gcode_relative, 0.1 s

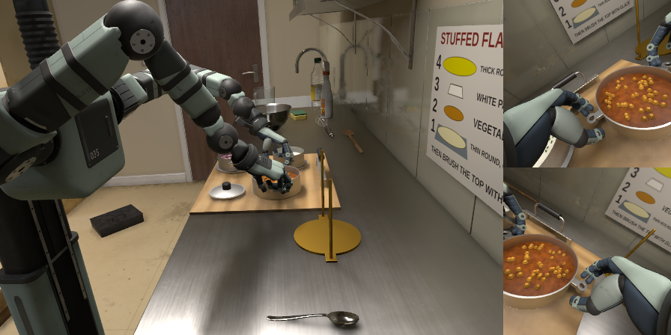R 498 100 52, 1 38 -93, 100 -3 0, 34, tips 13 16 104, 20 63 105, 5 63 105, -8 34 56. L 502 271 53, -1 -37 -93, -100 3 0, 34, tips 13 -16 104, 20 -63 105, 6 -63 106, -8 -34 56. Base. Camera 559 -727 418, -12 93 -35, 99 10 -9

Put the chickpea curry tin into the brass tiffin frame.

T1 G91 G1 X0.0 Y0.0 Z0.0 A0.0 B0.0 C0.0 S29.3
T1 M100 (thumb) -0.1 2.6 0.0
T1 M100 (index) -0.1 -2.7 0.0
T1 M100 (middle) 0.0 -2.7 -0.1
T2 G91 G1 X0.0 Y0.0 Z0.0 A0.0 B0.0 C0.0 S28.7
T2 M100 (thumb) -0.1 -3.1 0.0
T2 M100 (index) -0.2 3.8 0.6
T2 M100 (middle) 0.1 3.1 -0.6
